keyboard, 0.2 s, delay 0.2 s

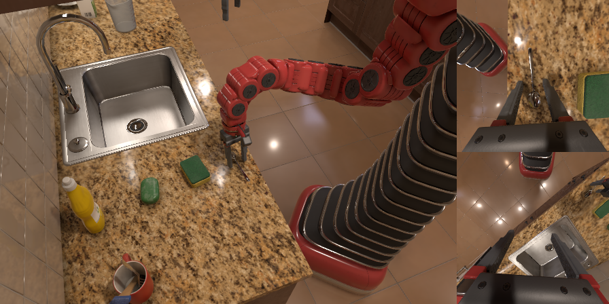R 9 536 992, 0 100 0, -42 0 -91, 80. L 26 851 630, 7 99 -12, -87 0 -50, 42. Camera 1784, 0 79 62, 100 0 0

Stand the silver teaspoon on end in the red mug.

L> x40
